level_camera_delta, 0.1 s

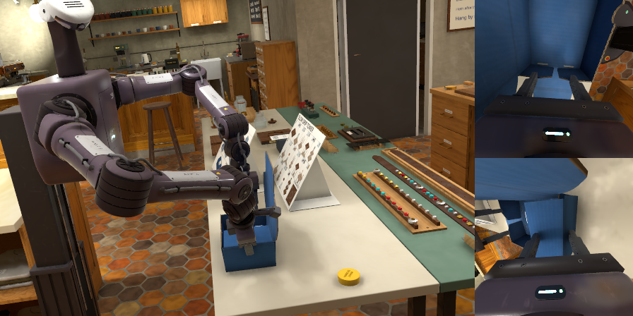R -38 598 1113, 3 82 58, 8 57 -81, 60. L -44 599 1331, 1 100 0, -100 1 -6, 66. Base. Camera 687, -3 30 95, 99 11 0

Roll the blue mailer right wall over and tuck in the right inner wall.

R500497508492500500499 L498511501500500501501 B500500500
